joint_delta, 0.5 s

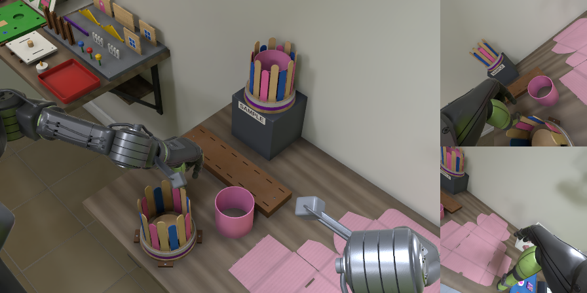R joints 91 66 -52 111 -101 98 -140, 452 -319 399, 0 0 -100, 100 0 0, 96, tips 15 -12 123, 21 106 124, 4 106 125, -13 107 122, -28 104 102. L joints 71 44 -77 118 37 -83 74, 504 143 172, 9 1 -100, -100 -3 -9, 9, tips 15 -30 124, 15 -63 125, 6 -44 71, -10 -41 66, -22 -40 59. Torso joints 427. Base. Camera 72 -393 1015, 48 49 -73, 71 -70 0

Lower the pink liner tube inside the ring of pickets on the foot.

R501499500499500501500500 L559366491195764768001499t500500500i500500500m500500503r500500500l500501501 B500500500
